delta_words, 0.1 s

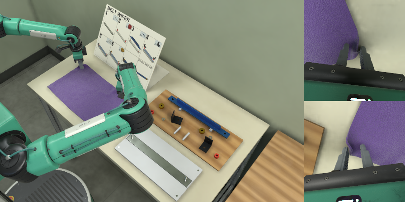R -122 1115 883, 0 100 0, -99 0 11, 27. L -405 1114 1136, 0 100 1, -22 -1 97, 26. Base. Camera 1131, -1 79 62, 100 1 0

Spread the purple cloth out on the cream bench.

R right 10 up 2 near 1 open 21 L left 2 up 1 away 10 open 22 B500500500
